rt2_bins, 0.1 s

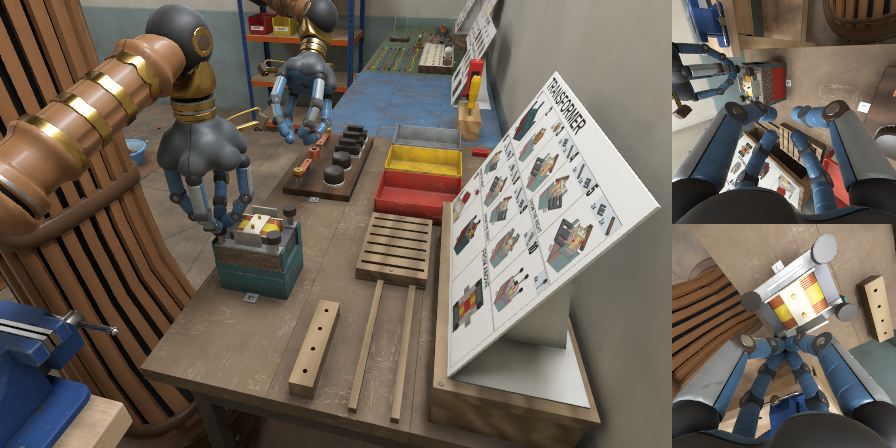R 415 -110 158, 0 0 -100, 30 -95 0, 6, tips 0 -12 176, 14 -1 177, 1 14 177, -14 1 177. L 442 173 205, 6 -70 -71, -75 44 -50, 35, tips 0 28 179, 27 0 179, 0 -28 179, -28 0 178. Base. Camera 788 -573 542, -27 77 -58, 95 32 0

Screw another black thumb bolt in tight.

0 128 128 130 128 128 125 255 128 123 131 135 128 132 128 135 132 121 128 132 128 128 128 128 128 128 208 128 128 128 128 128 128 128 128 128 128 128 128 128 128 128
